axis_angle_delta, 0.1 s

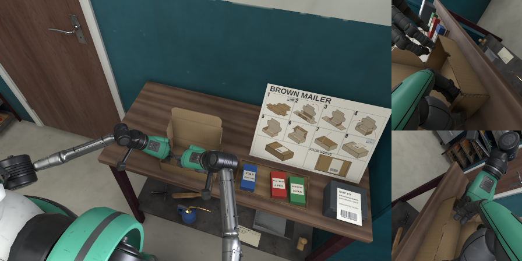R 449 -215 892, 34 2 -94, 2 100 3, 72, tips 15 3 124, 24 90 125, 7 90 125, -10 40 66, -22 39 60. L 496 -76 828, 42 2 -91, -3 100 1, 9, tips 15 -33 124, 23 -58 125, 7 -57 125, -10 -43 56, -22 -42 51. Base. Camera -8 -387 1737, 58 21 -79, 33 -95 -1

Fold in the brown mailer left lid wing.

right position: 0.0 0.0 0.0; gripper: 7.2; thumb: 0.0 0.0 0.0; index: 0.0 0.1 0.0; middle: 0.0 0.0 0.0; ring: 0.0 0.0 0.0; little: 0.0 0.0 0.0
left position: -0.8 0.4 2.9; rotation: -0.54 0.61 0.58 0.9; gripper: 2.0; thumb: 0.0 0.7 0.0; index: 0.0 -0.7 0.0; middle: 0.0 -0.8 0.0; ring: 0.0 0.0 0.1; little: 0.0 0.0 0.2
base: 0.0 0.0 0.0
